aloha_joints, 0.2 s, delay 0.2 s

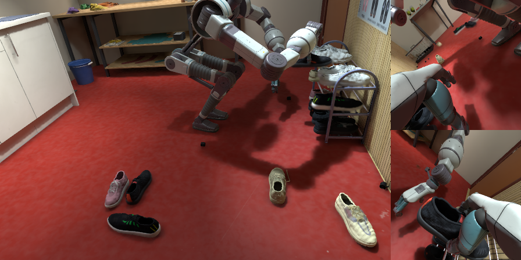R joints 106 18 -69 103 75 -70 -33, 683 196 489, 12 4 -99, -26 96 0, 67, tips 22 16 153, 29 102 154, 5 104 154. L joints 70 74 -71 123 78 -32 -57, 473 245 248, 11 0 -99, 0 100 0, 108, tips 21 7 153, 30 -123 154, 6 -122 155. Torso joints 48. Base. Camera 884 -1747 1109, -44 74 -51, 89 45 -11
[1.223, 1.293, -1.238, 2.144, 1.355, -0.551, -1.000, 0.91, 0.021, 0.007, 0.153, 0.030, -0.123, 0.154, 0.006, -0.122, 0.155, 1.849, 0.311, -1.201, 1.796, 1.312, -1.219, -0.572, 0.56, 0.022, 0.016, 0.153, 0.029, 0.102, 0.154, 0.005, 0.104, 0.154, 0.048, 0.000, 0.000, 0.000]

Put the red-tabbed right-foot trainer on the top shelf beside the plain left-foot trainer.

[1.222, 1.293, -1.238, 2.143, 1.355, -0.550, -1.002, 0.91, 0.021, 0.007, 0.153, 0.030, -0.123, 0.154, 0.006, -0.122, 0.155, 1.899, 0.209, -1.171, 1.520, 1.375, -1.219, -0.752, 0.44, 0.022, 0.043, 0.149, 0.029, 0.086, 0.152, 0.006, 0.094, 0.153, 0.049, 0.000, 0.000, 0.000]
